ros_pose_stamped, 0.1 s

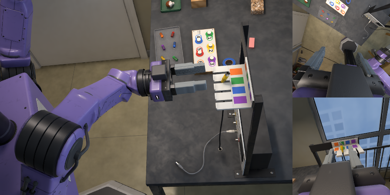R 539 -42 479, 93 -36 5, -36 -93 1, 43. L 504 301 639, 0 0 -100, 0 -100 0, 94. Camera 361 -500 1155, 4 56 -83, 93 -33 -18
right_pose: {position: {x: 0.5392, y: -0.0421, z: 0.4793}, orientation: {x: 0.676, y: -0.125, z: 0.713, w: 0.137}}
right_gripper: {position: 0.0426}
left_pose: {position: {x: 0.5039, y: 0.3010, z: 0.6392}, orientation: {x: 1.000, y: 0.000, z: 0.000, w: 0.001}}
left_gripper: {position: 0.0940}

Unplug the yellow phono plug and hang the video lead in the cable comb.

right_pose: {position: {x: 0.5056, y: -0.0284, z: 0.4862}, orientation: {x: 0.676, y: -0.127, z: 0.713, w: 0.138}}
left_pose: {position: {x: 0.5044, y: 0.3008, z: 0.6391}, orientation: {x: 1.000, y: 0.000, z: 0.000, w: 0.001}}
